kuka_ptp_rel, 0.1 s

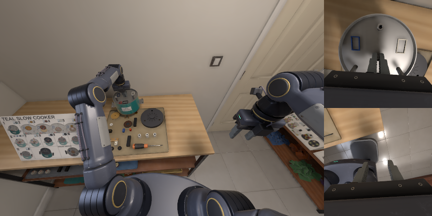R joints -6 -15 5 106 -18 92 11, 283 -264 1222, 0 0 -100, 0 -100 0, 48. L joints 7 49 -5 48 -17 71 7, 651 358 1049, 14 3 -99, 26 -96 0, 5. Torso joints 580. Base. Camera 54 7 1592, 67 8 -74, 11 -99 0

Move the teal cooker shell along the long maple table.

R: PTP_REL {A1 0.07, A2 0.03, A3 -0.17, A4 -0.04, A5 -0.01, A6 -0.06, A7 -0.22}
L: PTP_REL {A1 -0.11, A2 0.06, A3 -0.03, A4 -0.05, A5 -0.05, A6 0.04, A7 0.10}
L: GRIP(0.0)
SET_base({forward 3.8, left -18.0, turn_left 0.15})
